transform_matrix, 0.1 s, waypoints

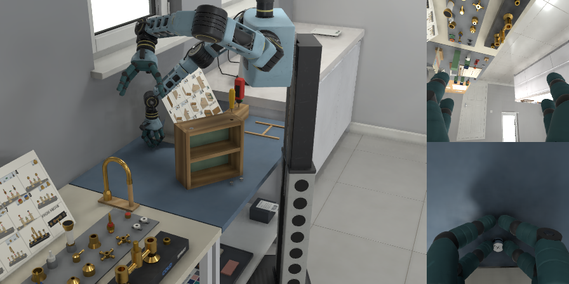R 517 -300 837, 1 0 -100, 88 -48 1, 2, tips 19 -10 129, 19 8 129, -19 13 131, -19 -13 131. L 474 326 1326, 7 70 -71, -100 9 0, 112, tips 19 66 131, 19 -66 131, -19 -66 131, -19 65 132. Base. Camera 276 1850 1869, -2 -90 -43, -100 2 0
right matrix: 0.477 0.879 0.006 0.517 0.879 -0.477 -0.002 -0.300 0.001 0.006 -1.000 0.837; gripper: 0.002; thumb: 0.019 -0.010 0.129; index: 0.019 0.008 0.129; middle: -0.019 0.013 0.131; ring: -0.019 -0.013 0.131
left matrix: -0.065 -0.996 0.066 0.474 -0.709 0.093 0.699 0.326 -0.703 -0.001 -0.712 1.326; gripper: 0.112; thumb: 0.019 0.066 0.131; index: 0.019 -0.066 0.131; middle: -0.019 -0.066 0.131; ring: -0.019 0.065 0.132
base: 0.000 0.000 0.000

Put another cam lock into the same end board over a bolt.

right matrix: 0.477 0.879 0.006 0.517 0.879 -0.477 -0.002 -0.300 0.001 0.006 -1.000 0.919; gripper: 0.000; thumb: 0.019 -0.008 0.129; index: 0.019 0.004 0.128; middle: -0.019 0.005 0.128; ring: -0.019 -0.004 0.128
left matrix: -0.066 -0.996 0.066 0.474 -0.714 0.093 0.694 0.326 -0.697 -0.001 -0.717 1.326; gripper: 0.111; thumb: 0.019 0.065 0.131; ring: -0.019 0.066 0.131
base: 0.000 0.000 0.001
